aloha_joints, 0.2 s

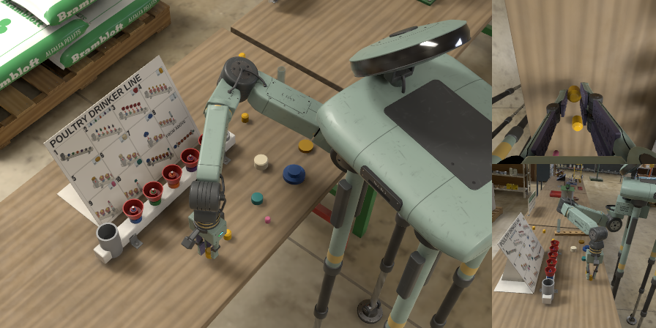R joints -25 108 -88 114 -73 84 33, 276 440 48, 0 1 -100, 97 26 0, 21. Torso joints 590. Base. Camera -473 857 1528, 50 -35 -79, -58 -81 0
[-0.432, 1.879, -1.540, 1.996, -1.282, 1.469, 0.582, 0.17, 0.590, 0.000, 0.000, 0.000]

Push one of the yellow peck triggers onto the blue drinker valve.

[-0.413, 1.902, -1.500, 1.900, -1.238, 1.527, 0.482, 0.10, 0.590, 0.000, 0.000, 0.000]
